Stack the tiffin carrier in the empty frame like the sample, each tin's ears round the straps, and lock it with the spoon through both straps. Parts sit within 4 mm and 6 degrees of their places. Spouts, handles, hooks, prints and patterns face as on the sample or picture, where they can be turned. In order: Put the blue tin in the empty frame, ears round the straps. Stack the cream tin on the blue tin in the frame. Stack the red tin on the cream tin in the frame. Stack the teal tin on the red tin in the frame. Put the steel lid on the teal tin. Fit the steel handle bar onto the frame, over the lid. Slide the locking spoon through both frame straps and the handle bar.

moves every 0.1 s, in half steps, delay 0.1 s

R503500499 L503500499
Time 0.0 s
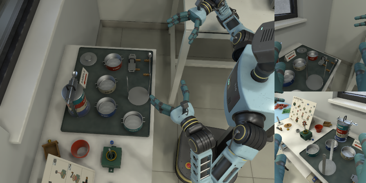C560 R548707445427529439436500577112t519434631i519566631m481566631r481434631e625750510 L529706365457512590590491544112t519566631i519434631m481434631r481566631e570769289

B501497503
B505488510
B511476519
B517465528
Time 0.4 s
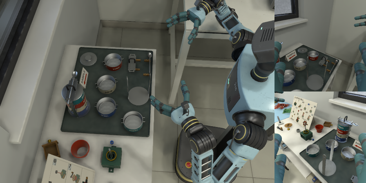C560 R546707445428529437434499575112t519434631i519566631m481566631r481434631e623750512 L529706365456511589589491545112t519566631i519434631m481434631r481566631e571769290

B522456536
B525449542
R499500502 B528445546
B529443547
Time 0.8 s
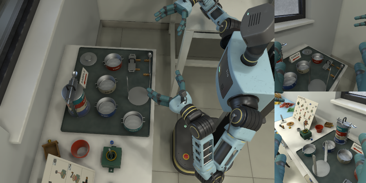C560 R531707459437529428425500566112t519434631i519566631m481566631r481434631e598750534 L525706377445512582582491556112t519566631i519434631m481434631r481566631e576769308

B528444547
B526447545
L504498497 B524452540
B520460533
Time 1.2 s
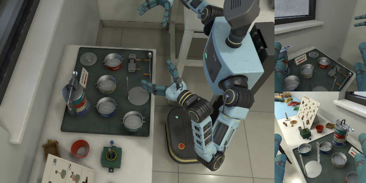C560 R516707469446529421418500557112t519434631i519566631m481566631r481434631e577750549 L519706387435512575575491566112t519566631i519434631m481434631r481566631e579769322

B515470525
B509481516
B503491507
hold
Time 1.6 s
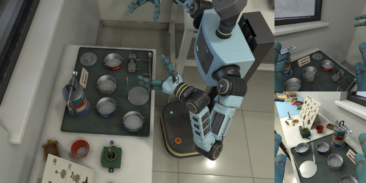C560 R507707473451529418414500551112t519434631i519566631m481566631r481434631e559750559 L516706391430512571570491571112t519566631i519434631m481434631r481566631e580769332

hold
hold
hold
hold
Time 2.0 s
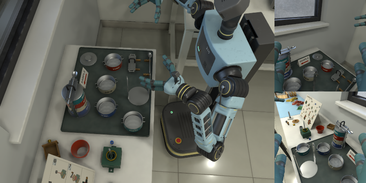C560 R508707472451529418414500551112t519434631i519566631m481566631r481434631e559750559 L517706391430512571570491571112t519566631i519434631m481434631r481566631e580768332

hold
hold
hold
hold
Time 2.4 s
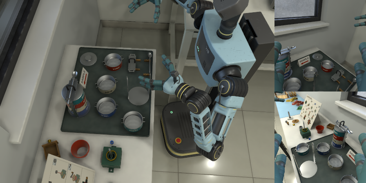C560 R508707472451529418414500551112t519434631i519566631m481566631r481434631e559750559 L517706391430512571570491571112t519566631i519434631m481434631r481566631e580769333

hold
hold
R496508505504502497500t500512500i500488500m500488500r500512500 L493512501496500498500t500488500i500512500m500512500r500488500
R486520511507506495500 L482526500494500495500
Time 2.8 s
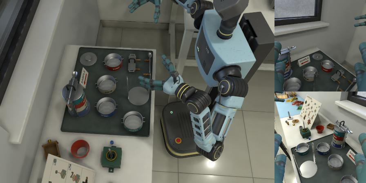C560 R507707473451530418414500551111t519436632i519564632m481564632r481436631e559750559 L516706391430512571570491571112t519564631i519436631m481436631r481564631e580769333

R471542519513510491500t500511500i500489500m500489500r500511500 L460552500489498490500t500489500i500511500m500511500r500489500
R456560530520514487500t500510499i500490499m500490499r500510499 L443574499485498486500t500489499i500510499m500510499r500490499
R444576537526518484500t500511500i500490500m500490500r500510500 L428592500480498481500t500489500i500511500m500511500r500489500
R437586542529520481500t500511500i500489500m500489500r500511500 L420602501477498480500t500489500i500511500m500511500r500489500
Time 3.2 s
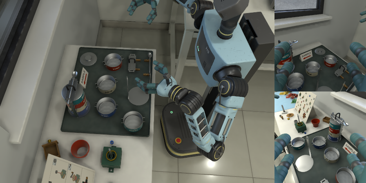C560 R501716477448540424418500557081t519452631i519550631m481550631r481450631e561749560 L508716391431522569569492572081t519548631i519450631m481450631r481550631e581769332

R434590543530522479500t500512500i500489500m500489500r500511500 L418608500475498479500t500488500i500512500m500512500r500488500
R433592545529522477500t500511500i500489500m500489500r500511500 L416610499475496479500t500488500i500511500m500511500r500488500e477490502
R431592544530524475500t500512500i500489500m500489500r500511500 L416610499476496477500t500488500i500511500m500511500r500488500e468492506
R431592544528524474500t500512500i500489500m500489500r500511500 L415612501476496477500t500488500i500512500m500512500r500488500e460494514
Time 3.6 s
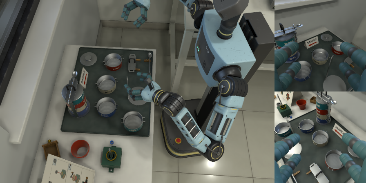C560 R491729483446555436424500565058t519464631i519539631m481539631r481461631e562746562 L496732391434537565568493573058t519535631i519461631m481461631r481538631e580767332

R431592546528524474500t500512500i500488500m500488500r500512500e487434509 L415612501473496478500t500488500i500512500m500512500r500488500e454492517
R431592551526524475500t500511500i500488500m500488500r500512500e463484489 L415610501473498478500t500489500i500512500m500512500r500488500e449492522
R432588547526524475500t500506500i500488500m500488500r500512500e444528473 L415610501475498479500t500495500i500511500m500511500r500489500e444492528
R438584541523520476500t500504500i500494500m500494500r500506500 L412610502475498479500t500496500i500506500m500506500r500494500e441494534
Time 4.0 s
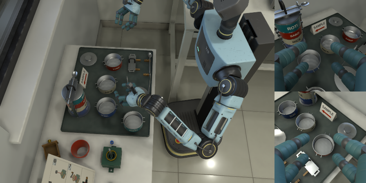C560 R480744491449571452433501574031t519478631i519526632m481526632r481474632e561736564 L482750391439553558566495575031t519522631i519475631m481475631r481525631e573767334

R452566530519516480500i500498499m500498499r500502499 L413610500475496479500i500502499m500502499r500498499e439492539
R465548521514512485500t500506499i500493498m500493498r500507498 L415610501475496479500t500494499i500507498m500507498r500493498e436490544
R481526511t500501500i500498500m500498500r500502500 L415608501475496479500t500499500i500502500m500502500r500498500e433486550
R494512504506504496500 L417608501475496479500e430484557
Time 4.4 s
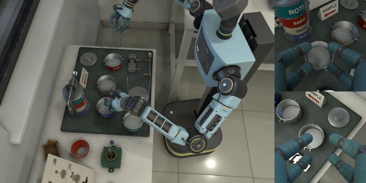C560 R471755496454581464439501579020t519483631i519519631m481519631r481481631e553742559 L467768391445567550565497576020t519517631i519481630m481481630r481519630e564766340

L420606501475496479500t500502500
L426600501478496482500
L444584501482498487500
L464564500488498492500
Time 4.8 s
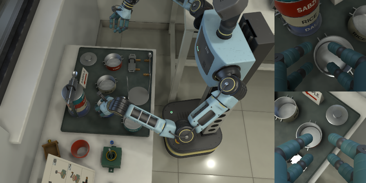C560 R471756496454582466440500580022t519481631i519520631m481520631r481480631e551743558 L453787391454580539564499577022t519519631i519481631m481481631r481519631e551762351

L483540498
hold
hold
hold
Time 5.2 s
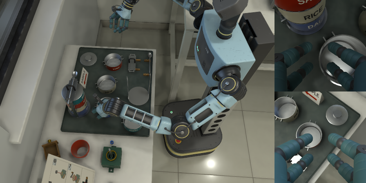C560 R471756496454582466440500580022t519481631i519520631m481520631r481480631e551743558 L451792391455582536563500577022t519519631i519481631m481481631r481519631e549762353

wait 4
R505498498 L505496498
hold
hold
L503498499
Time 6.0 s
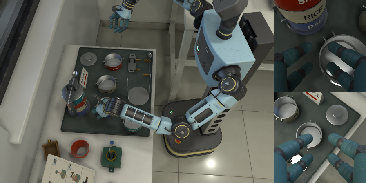C560 R471756496454582466440500580022t519481631i519520631m481520631r481480631e551743558 L451792391455582536563500577022t519519631i519481631m481481631r481519631e549762353

R503498499
hold
L503502499
L503514499
L504530500
L504552500
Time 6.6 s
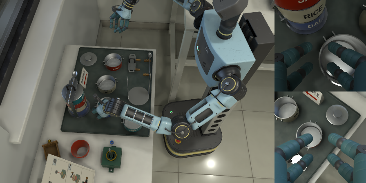C560 R471756496454582466440500580022t519481631i519520631m481520631r481480631e551743558 L451794391455582536563500577022t519519631i519481631m481481631r481519631e550762353

L503566499t500499500i500501500m500501500r500499500
L503566499t500495498i500510497m500510497r500491497
L503552499t500497500i500503500m500503500r500497500
L503532499t500493498i500512496m500512496r500488496
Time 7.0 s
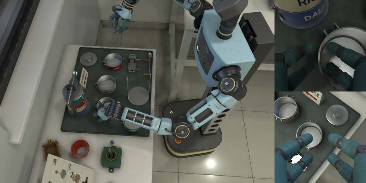C560 R471756496454582466440500580022t519481631i519520631m481520631r481480631e551743558 L451803391455582537563500577016t519516630i519485630m481485630r481515630e551764354

Lt500500501i500498501m500498501r500502501
hold
Lt500498502i500501502m500501502r500499502
Lt500497501i500503501m500503501r500497501
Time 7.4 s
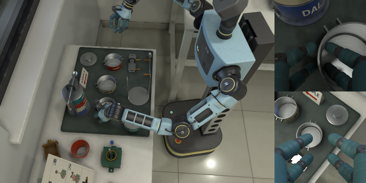C560 R471756496454582466440500580022t519481631i519520631m481520631r481480631e551743558 L451806392455582536563500577013t519515631i519486630m481486630r481514630e551765355

Lt500495500
Lt500494500i500505500m500505500r500495500
Lt500495500i500505500m500505500r500495500
Lt500495500i500505500m500505500r500495500
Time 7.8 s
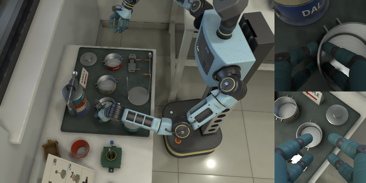C560 R471756496454582466440500580022t519481631i519520631m481520631r481480631e551743558 L451806392455582536563500577001t519508632i519491631m481491632r481509631e551765355

Lt500499500i500501500m500501500r500497500
Lt500488494i500517491m500518491r500483491
Lt500478486i500532478m500533477r500469478
Lt500471479i500540466m500541465r500461466
Lr500462468
Lt500473481
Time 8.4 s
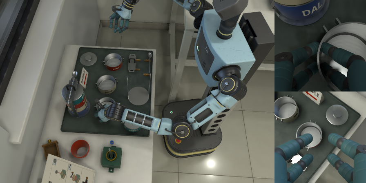C560 R471756496454582466440500580022t519481631i519520631m481520631r481480631e551743558 L451806392455582536563500578000t518505630i519493630m481493631r481506630e551765355

Lt500474482m500539467
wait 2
L504482500
L506462501
L512426503500498500500e497488492
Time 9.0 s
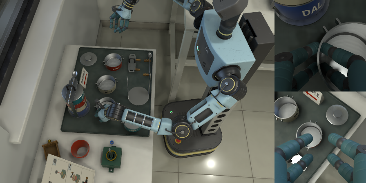C560 R471756496454582466440500580022t519481631i519520631m481520631r481480631e551743558 L451805392455582536563500578000t518505630i519493630m481493631r481506630e551765354

L519398507e495484487
L529376510500496500500e495478482
L534364512501494498500e492472480
L539358512501494498500
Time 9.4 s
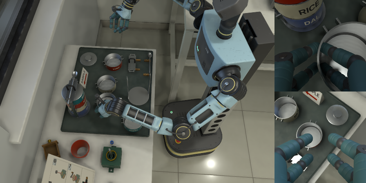C560 R471756496454582466440500580022t519481631i519520631m481520631r481480631e551743558 L454792393455582536562500578000t518506630i519493630m481493631r481506630e551763352

L539356515501494498500
L541356516503494499500
L541356516503494499500
L541360516503494499500e474454503
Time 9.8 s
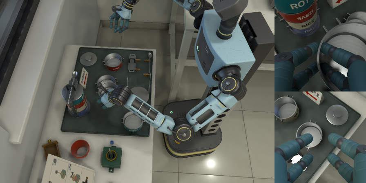C560 R471756496454582466440500580022t519481631i519520631m481520631r481480631e551743558 L459770395454582534559500581000t518506630i519493630m481493631r481506630e549758349

L546370516501492498500
L560396523501490498500
L581428531501486498500
L605460540503482499500
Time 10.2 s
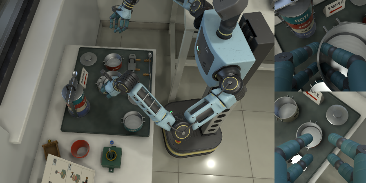C560 R471756496454582466440500580022t519481631i519520631m481520631r481480631e551743558 L466750397452582532556499583000t518506630i519493630m481493631r481506630e546751349

L621482548503478499500e521496466
L629500550504478497500e526490457
L627510549504478497500e525476454
R503498499 L607516541504484497500e519482467
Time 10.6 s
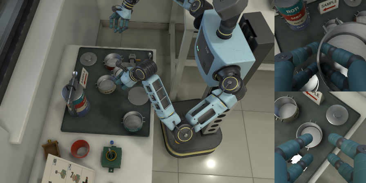C560 R471756496454582466440500580022t519481631i519520631m481520631r481480631e551743558 L483745404449581528546499589000t518506630i519493630m481493631r481506630e548750345

L581516531502488496500e512482475
L551512518t501474483m500540466e507490486
L527506509502496496500e502490492
Le501498498
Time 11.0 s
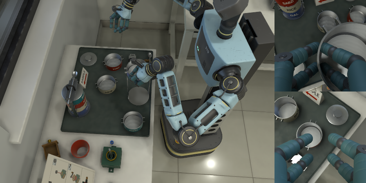C560 R471756496454582466440500580022t519481631i519520631m481520631r481480631e551743558 L498747410447581524538498592000t518506630i519493630m481493631r481506630e551747340

hold
hold
hold
L503510499496500500500
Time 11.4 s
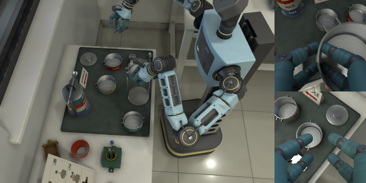C560 R471756496454582466440500580022t519481631i519520631m481520631r481480631e551742558 L498748410448582524538497593000t519506630i519493630m481493631r481506630e551747340

L502526501493498501500
L502554501493498501500
L502578501
L503596499497500501500
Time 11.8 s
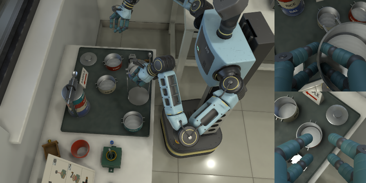C560 R471756496454582466440500580022t519481631i519520631m481520631r481480631e551742558 L498751411447582521537500593000t519506630i519493630m481493631r481506630e551748340

L505606498
L505612498
L505614498
L505614498
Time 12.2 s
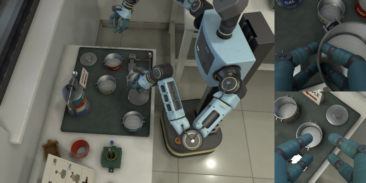C560 R471756496454582466440500580022t519481631i519520631m481520631r481480631e551742558 L498770411447582520537501593000t519506630i519493630m481493631r481506630e559756336

L505614498
L505614498
L503612499
L504604497
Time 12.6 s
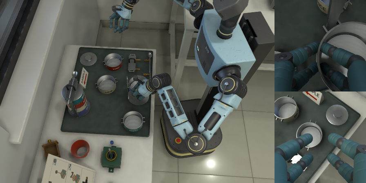C560 R471756496454582466440500580022t519481631i519520631m481520631r481480631e551742558 L498788411447582520537501593000t519506630i519493630m481493631r481506630e566762335

L503590499
L505570498
L504548500
L503526499t500475484i500539466r500462468
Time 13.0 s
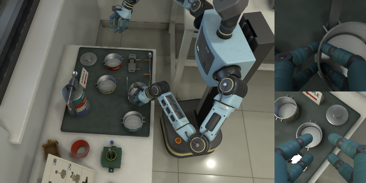C560 R471756496454582466440500580022t519481631i519520631m481520631r481480631e551742558 L498803411447582520537501593000t519506630i519493630m481493631r481506630e569765336

hold
hold
Lt501480489i500532477m500533477r500469478
Lt500493497i500512494m500512494r500488494
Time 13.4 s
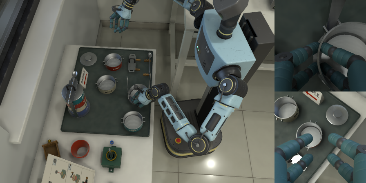C560 R471756496454582466440500580022t519481631i519520631m481520631r481480631e551742558 L498805411447582520537501593000t518506630i519494630m481493631r481506630e570766336

Lt500501500i500499500m500499500r500501500
Lt500503500i500497500m500497500r500503500
Lt500505500i500495500m500495500r500505500
Lt500509500i500491500m500492500r500509500
Lt500509500r500510500
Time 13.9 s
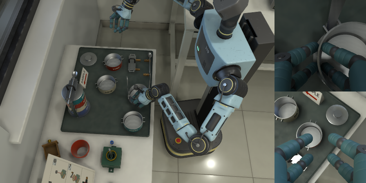C560 R471756496454582466440500580022t519481631i519520631m481520631r481480631e551742558 L498805411447582520537501593005t518510630i519489631m481488631r481510631e570766336

Lt500505500i500495500r500507500
Lm500498500r500505500
Lr500501500
hold
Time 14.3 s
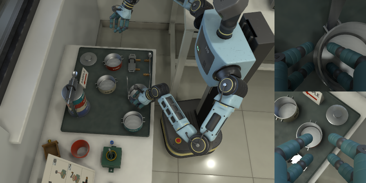C560 R471756496454582466440500580022t519481631i519520631m481520631r481480631e551742558 L498805411447582520537501593018t518517631i519483631m481483631r481518631e570766336

Lr500499500
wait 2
R496508485 L503482499t500502500i500498500m500498500r500501500
R488518470500496500500 L504460497
R475538441500494500500 L502428492
R465552421500490500500 L499402484500498500500
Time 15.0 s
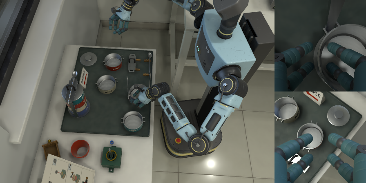C560 R469759493455582465439500579022t519481631i519520631m481520631r481480631e548745555 L499800410447582520537501593021t518519631i519481631m481481631r481518631e569764335

R457566401500488500500 L499390457
R454570390499486502500 L498392428500496500500
R450574384499486502500 L497406398500494500500e536444444
R452574380501486503500 L496420380500494500500e554442440
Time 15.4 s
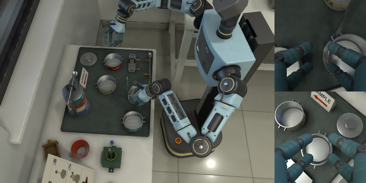C560 R462768479457582462434501575022t519481631i519520631m481520631r481480631e541751547 L498785403447582520536501593021t518519631i519481631m481481631r481519631e568759332

R451574382501486503500 L496430371500494500500
R451576382501486503500 L495436366500494500500
R453576388499486502500 L495436366502492501500
R455574397499488502500 L495438366
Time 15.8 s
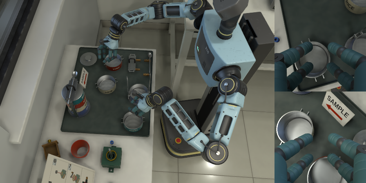C560 R454781460460582459429500570022t519481631i519520631m481520631r481480631e532757533 L497774383446582518533500595022t518519631i519481631m481481631r481519631e578749322

R465566421499490502500 L495436366499492502500
R477554446 L495436366499492502500
R489536472 L496438371499492502500
R496520489 L497442378
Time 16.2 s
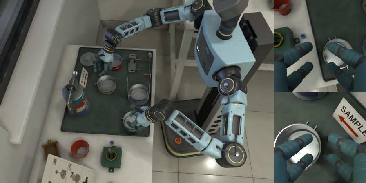C560 R448791447463582457425500566022t519481631i519520631m481520631r481480631e527760520 L495764361445582516529500596022t518519631i519481631m481481631r481519631e589738316

L498452401500494500500
L499464426
L499478457
L501488480
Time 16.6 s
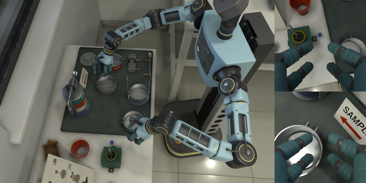C560 R448793446462582457425500566022t519481631i519520631m481520631r481480631e527761519 L495757344445582515526500597022t518519631i519481631m481481631r481519631e596731314

hold
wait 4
R503498504 L503500504
R502498505 L502500505
hold
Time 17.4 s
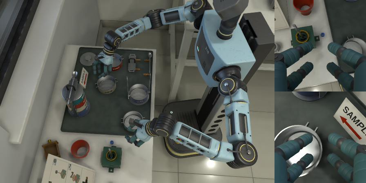C560 R448793446462582457425500566022t519481631i519520631m481520631r481480631e527761519 L495756344445582515526500597022t518519631i519481631m481481631r481519631e596731314

hold
hold
hold
R500514500500498500500
R501530498
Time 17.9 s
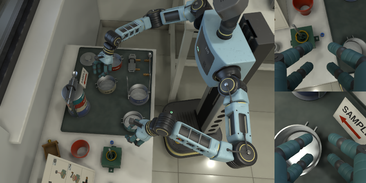C560 R448793447462582457425500566022t519481631i519520631m481520631r481480631e527761519 L495756344445582515526500597022t518519631i519481631m481481631r481519631e596731314

R501554498
R502566501t500501500i500499500m500499500r500501500
R501564503t500505498i500492497m500492497r500508497
R503552504t500502500i500497500m500497500r500503500
